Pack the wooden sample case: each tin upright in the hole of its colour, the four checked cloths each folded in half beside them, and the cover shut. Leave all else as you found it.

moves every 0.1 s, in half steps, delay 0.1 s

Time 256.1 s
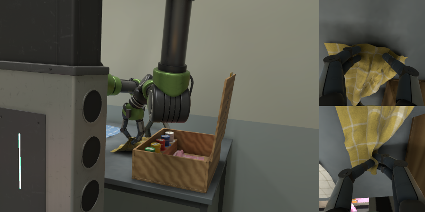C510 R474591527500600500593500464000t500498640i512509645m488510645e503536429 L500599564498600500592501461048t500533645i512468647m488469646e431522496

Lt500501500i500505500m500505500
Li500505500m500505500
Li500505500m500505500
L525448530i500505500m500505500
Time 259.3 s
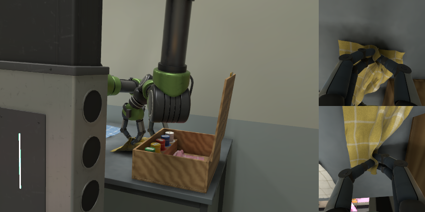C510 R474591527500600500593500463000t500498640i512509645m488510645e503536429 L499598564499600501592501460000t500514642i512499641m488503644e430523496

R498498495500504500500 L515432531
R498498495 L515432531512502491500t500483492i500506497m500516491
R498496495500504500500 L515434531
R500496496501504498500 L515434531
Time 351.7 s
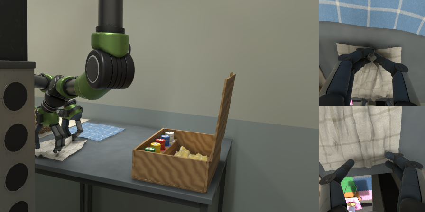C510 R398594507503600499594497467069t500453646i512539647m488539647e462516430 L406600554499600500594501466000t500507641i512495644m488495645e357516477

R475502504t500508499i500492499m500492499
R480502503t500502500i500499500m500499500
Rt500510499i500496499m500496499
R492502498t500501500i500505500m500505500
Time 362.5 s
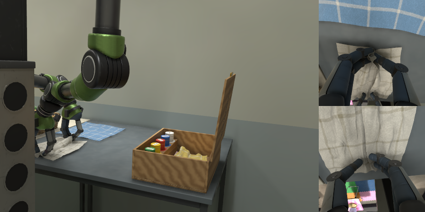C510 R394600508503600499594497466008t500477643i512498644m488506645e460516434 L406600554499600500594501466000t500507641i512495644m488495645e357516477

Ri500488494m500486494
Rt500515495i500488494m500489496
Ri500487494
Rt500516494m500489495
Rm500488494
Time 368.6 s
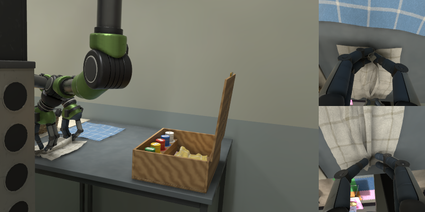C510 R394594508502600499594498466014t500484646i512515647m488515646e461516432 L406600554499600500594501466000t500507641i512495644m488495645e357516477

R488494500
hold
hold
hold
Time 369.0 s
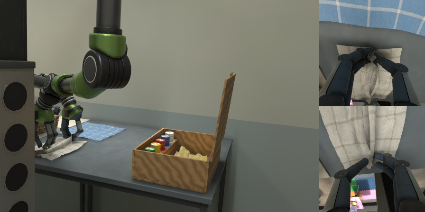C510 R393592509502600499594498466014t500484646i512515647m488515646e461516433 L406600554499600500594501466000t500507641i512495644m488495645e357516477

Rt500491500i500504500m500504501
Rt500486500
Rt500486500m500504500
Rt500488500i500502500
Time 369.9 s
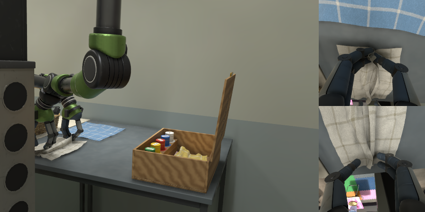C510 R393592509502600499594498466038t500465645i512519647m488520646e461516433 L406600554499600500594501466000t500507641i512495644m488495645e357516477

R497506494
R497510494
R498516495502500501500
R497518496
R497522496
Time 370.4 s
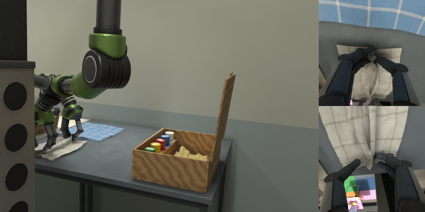C510 R393594508501600500594499466038t500465645i512519647m488520646e461516433 L406600554499600500594501466000t500507641i512495644m488495645e357516477

R497522496
R498520495
R498516495
hold
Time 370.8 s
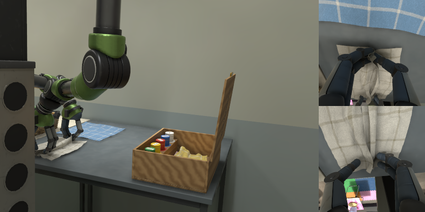C510 R393597508501600500594499466038t500465645i512519647m488520646e460516433 L406600554499600500594501466000t500507641i512495644m488495645e357516477

hold
R497504496
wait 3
R497504496
R496508495
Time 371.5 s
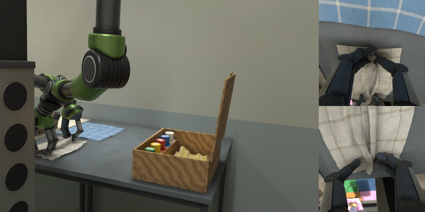C510 R393598509501600500594499466038t500465645i512519647m488520646e460516433 L406600554499600500594501466000t500507641i512495644m488495645e357516477

R497512494
R498514495
hold
hold
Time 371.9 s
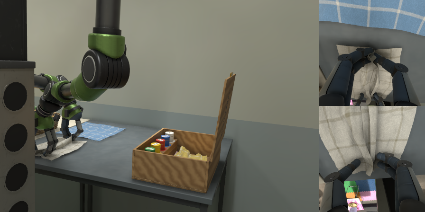C510 R393599508501600500594499466038t500465645i512520647m488520646e460516434 L406600554499600500594501466000t500507641i512495644m488495645e357516477

hold
Rt500490500i500510500m500510500
Rt500479500i500515502m500516502
Rt500483502i500518503m500518503
Rt500487501i500518502m500518502
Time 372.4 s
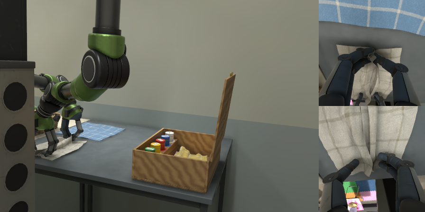C510 R393599509501600500594499466057t500452646i512526647m488527647e460516434 L406600554499600500594501466000t500507641i512495644m488495645e357516477

Rt500490501i500518501m500518501
Rt500490500i500518500m500518500
R502508492t500490500i500518500m500518500 Lt500485493
Rt500490499i500519499m500518499
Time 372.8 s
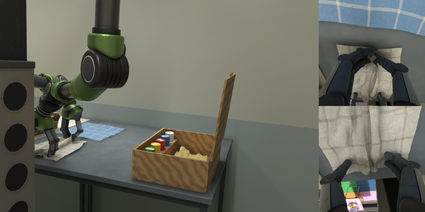C510 R392599509501600500594499466085t500439647i512540648m488541648e460516434 L406600554499600500594501466000t500507641i512495644m488495645e357516477

Rt500491499i500518499m500517499
Rm500513499 Li500512494
Ri500509499
hold
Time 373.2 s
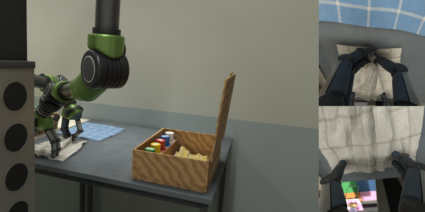C510 R393599509501600500594499466111t500429646i512555648m488558647e460516434 L406600554499600500594501466000t500507641i512494644m488495645e357516477

hold
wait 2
R498498495
R498490495
R498484495
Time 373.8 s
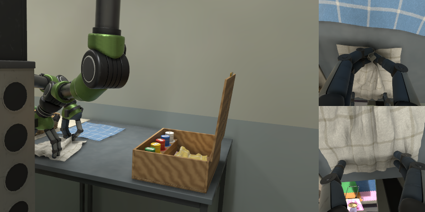C510 R393599508501600500594499466114t500428646i512559647m488560647e460516434 L406600554499600500594501466000t500507641i512494644m488495645e357516477

R498480495
R498482495
R497482496
hold
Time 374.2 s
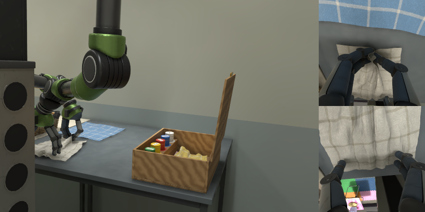C510 R393596508501600500594499466115t500428646i512560647m488560647e461516433 L406600554499600500594501466000t500507641i512494644m488495645e357516477

R497494496
hold
hold
hold
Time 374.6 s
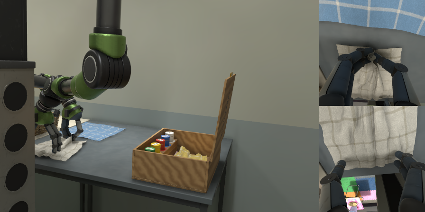C510 R393595508501600500594499466115t500428646i512560647m488560647e461516433 L406600554499600500594501466000t500507641i512494644m488495645e357516477

Rt500504500i500497500m500497500
R498502495t500511500i500489500m500489500
Rt500511500i500489500
Rt500511500i500489500m500489500
Rt500510500i500489500m500489500
Rt500511500i500489500m500489500
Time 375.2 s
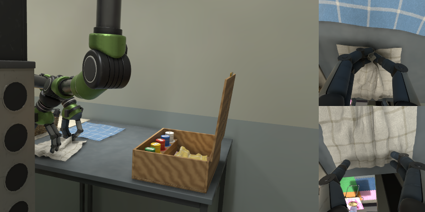C510 R393594508501600500594499466089t500442646i512548647m488548647e461516432 L406600554499600500594501466000t500507641i512494644m488495645e357516477

Rt500510500i500489500m500489500
Rt500510500i500488500m500488500
Rt500511500i500488500m500488500
Rt500511500i500495500m500494500
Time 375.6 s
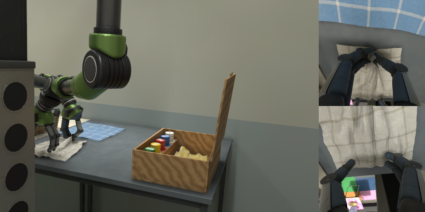C510 R393595508501600500594499466063t500454646i512534647m488534647e461516432 L406600554499600500594501466000t500507641i512494644m488495645e357516477

Rt500511500i500494500m500494500
Rt500512499
Rt500503499i500496499m500496499
Rt500510497i500490497m500490497
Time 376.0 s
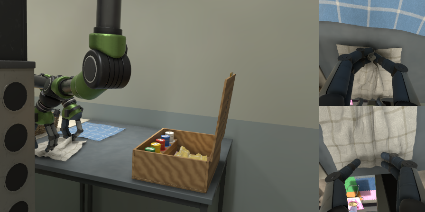C510 R393595508501600500594499466042t500468646i512527647m488527647e461516432 L406600554499600500594501466000t500507641i512494644m488495645e357516477

Rt500502500i500498500m500498500
Rt500509498i500494499m500494499
R498502495t500500501i500504501m500504501
R500502496t500500501
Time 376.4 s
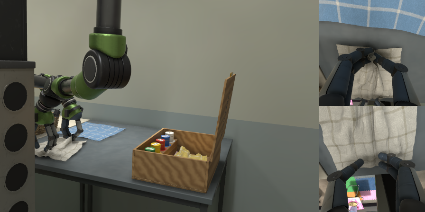C510 R393595508501600500594499466030t500475644i512522646m488521646e461516432 L406600554499600500594501466000t500507641i512494644m488495645e357516477

R501502494
R501502494
R501502494
R501502494
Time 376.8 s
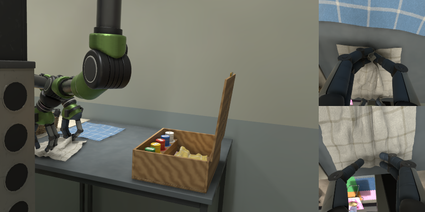C510 R393595508501600500594499466035t500473645i512525646m488525646e461516432 L406600554499600500594501466000t500507641i512494644m488495645e357516477

R501502494
R501502494
R501502494
R503502495
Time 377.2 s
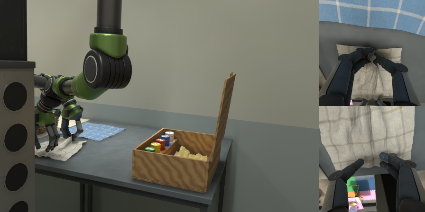C510 R394595508501600500594499466035t500473645i512526646m488525646e462516431 L406600554499600500594501466000t500507641i512494644m488495645e357516477

R503502495
R501502494
R501502494
R501502494
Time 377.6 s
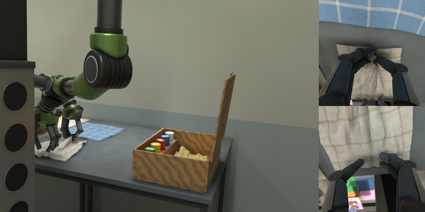C510 R395595508501600500594499466035t500473645i512526646m488525646e462516431 L406600554499600500594501466000t500507641i512494644m488495645e357516477

R501502494
R502502492
R502502492
hold
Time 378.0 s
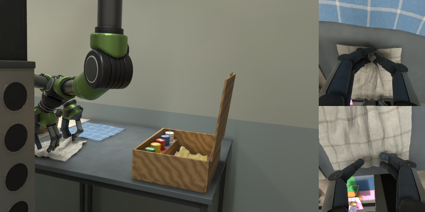C510 R396594507501600500594499466035t500473645i512526646m488525646e462516430 L406600554499600500594501466000t500507641i512494644m488495645e357516477

R501502494499500497500
R501502494
R503502495
R501502494
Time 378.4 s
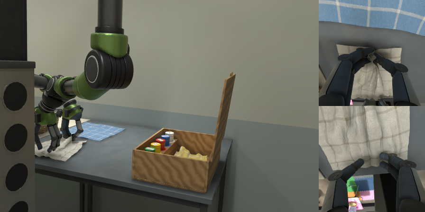C510 R396594507502600500594498466035t500473645i512526646m488525646e463516430 L406600554499600500594501466000t500507641i512494644m488495645e357516477

R501502494
R501502494
R501502494
R501502494
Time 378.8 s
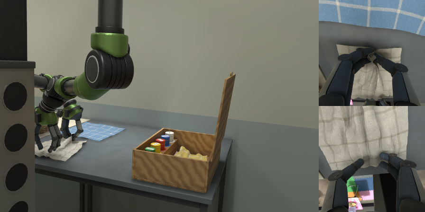C510 R397594507502600500594498466035t500473645i512526646m488525646e463516430 L406600554499600500594501466000t500507641i512494644m488495645e357516477

R501502494
R501502494
hold
R500502496
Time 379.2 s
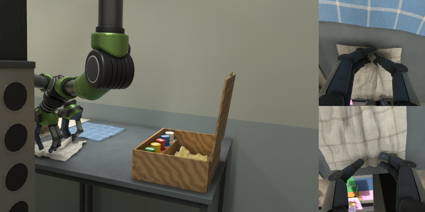C510 R398595506502600500594498466035t500473645i512526646m488525646e463516429 L406600554499600500594501466000t500507641i512494644m488495645e357516477

hold
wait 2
R497504496t500497500i500503500m500503500
R496508495
R496510495t500498500
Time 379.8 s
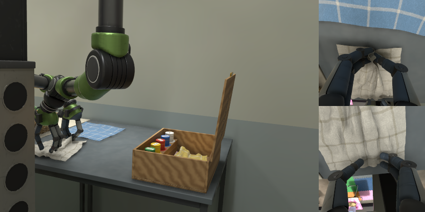C510 R398595506502600500594498466039t500471645i512528646m488527646e463516429 L406600554499600500594501466000t500507641i512494644m488495645e357516477

R496514495
R497514496500500500500
R497516496
R497512496
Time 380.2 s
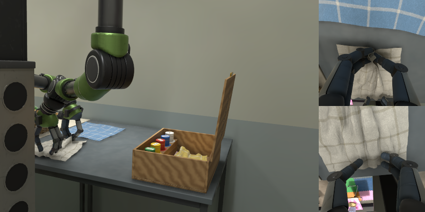C510 R398597506501600500594499467041t500470645i512528646m488528646e463516430 L406600554499600500594501466000t500507641i512494644m488495645e357516477

R497510496
hold
hold
hold
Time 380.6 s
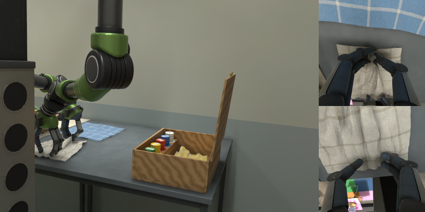C510 R398598506501600500594499467041t500470645i512528646m488528646e463516430 L406600554499600500594501466000t500507641i512494644m488495645e357516477

R497508494
R497512494
R498514495
R497514496
hold
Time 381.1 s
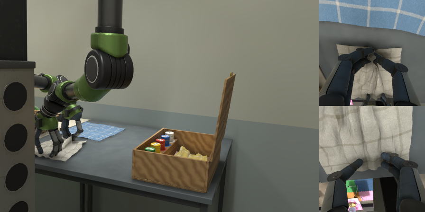C510 R398599506501600500594499466041t500470645i512528646m488528646e463516430 L406600554499600500594501466000t500507641i512494644m488495645e357516477

hold
hold
Rt500503500i500496500m500496500
Rt500504500m500495500
Ri500495500
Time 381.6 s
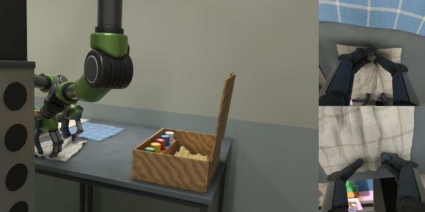C510 R397599506501600500594499466039t500472645i512527646m488529647e462516430 L406600554499600500594501466000t500507641i512494644m488495645e357516477

Rt500504500i500495500
Rt500504500i500496500m500499500
Rt500505500i500496500
Rt500501500i500496500
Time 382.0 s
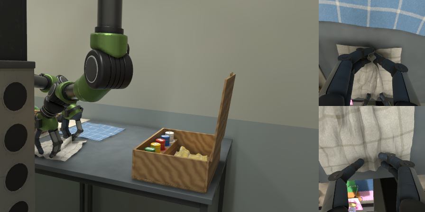C510 R397599506501600500594499466035t500473645i512522646m488529647e462516430 L406600554499600500594501466000t500507641i512494644m488495645e357516477

Rt500499500i500496500
Rt500499500i500496500m500499500
Ri500496500
Ri500496500
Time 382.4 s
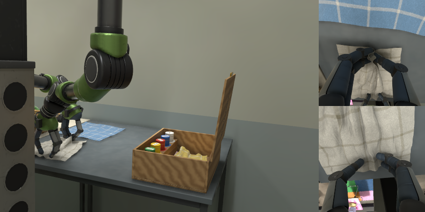C510 R397599506501600500594499466032t500473645i512517646m488529647e462516430 L406600554499600500594501466000t500507641i512494644m488495645e357516477

Ri500495500
Ri500495500
Ri500495500
Ri500495500
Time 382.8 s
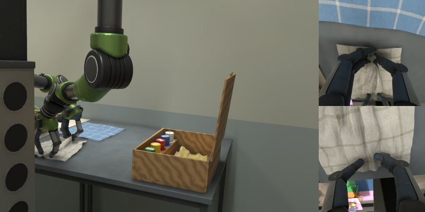C510 R397599506501600500594499466030t500473645i512512647m488529647e462516430 L406600554499600500594501466000t500507641i512494644m488495645e357516477

Ri500495500
Ri500495500
Ri500494500
Rt500505499i500496498m500497499
Rt500515495i500489494m500489497 Lm500517492
Rt500524491i500482491m500482495
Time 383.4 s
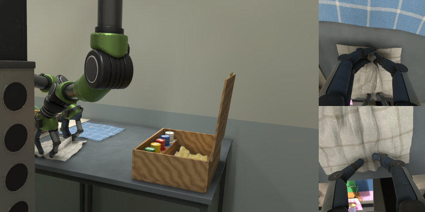C510 R398599506501600500594499466025t500474645i512507646m488527646e462516430 L406600554499600500594501466000t500507641i512494644m488495645e357516477

Rt500523491i500483492m500482495
Rt500515494i500488495m500485496
Rt500511496i500488496m500490498
Rt500511496i500487495
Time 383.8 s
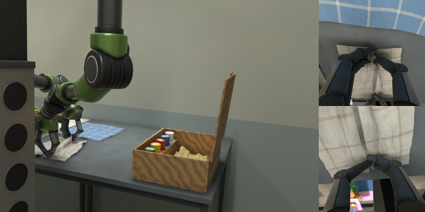C510 R398600506501600500594499466000t500492639i512497642m488508641e462516430 L406600554499600500594501466000t500507641i512494644m488495645e357516477

Rt500511496i500486494m500495499
Rt500512495i500485493m500495499
Rt500513494m500495498
Rm500495498
Rt500513494m500494498
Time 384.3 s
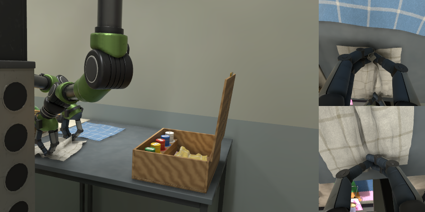C510 R397600506501600500594499466000t500495640i512495644m488504642e462516430 L406600554499600500594501466000t500507641i512494644m488495645e357516477

hold
R498500495
R497496496t500513493
R499490497
R499486497t500513493
R497484496
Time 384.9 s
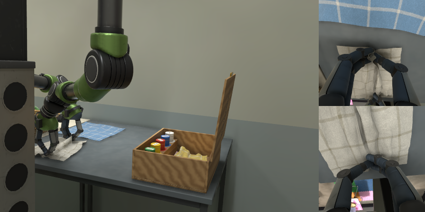C510 R398599506501600500594499467000t500495640i512495644m488503642e463516430 L406600554499600500594501466000t500507641i512494644m488495645e357516477

R497484496
R497484498m500494497
R497484498
R497486498t500495505i500505502m500505505
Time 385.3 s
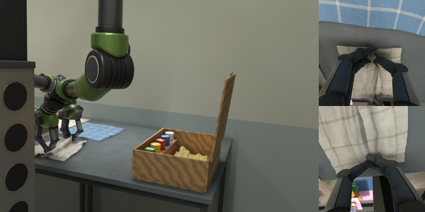C510 R398596507501600500594499466000t500496640i512495644m488503642e463516429 L406600554499600500594501466000t500507641i512494644m488495645e357516477

Ri500509502
Rt500497504m500503504
Rt500501502i500505501m500498501
Rt500501500i500500499m500499500
